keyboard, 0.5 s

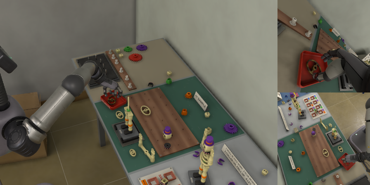R -124 1208 1366, 0 100 -1, 100 0 -6, 48, tips 13 9 105, 20 69 105, 5 70 105, -9 33 55. Base. Camera 1245, 1 66 75, 100 -1 0

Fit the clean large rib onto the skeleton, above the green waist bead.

> d81 r27 s38 q3 z7 thumb 0 -3 0 index 0 4 0 middle 1 3 0 ring 0 0 1
